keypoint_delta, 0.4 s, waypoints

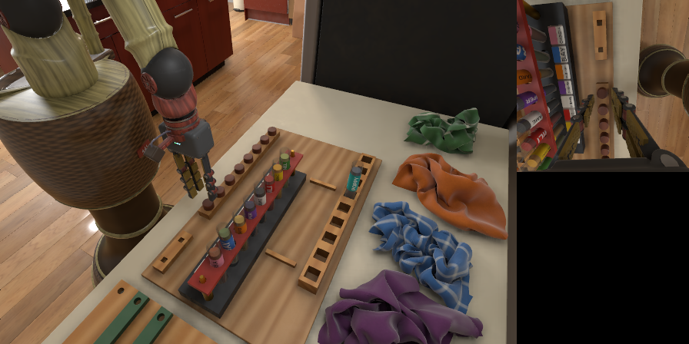R -147 506 462, 5 100 -3, -87 6 50, 36. Camera 595, -3 70 71, 100 4 0

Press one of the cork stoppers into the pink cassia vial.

R499512501501499499501500499
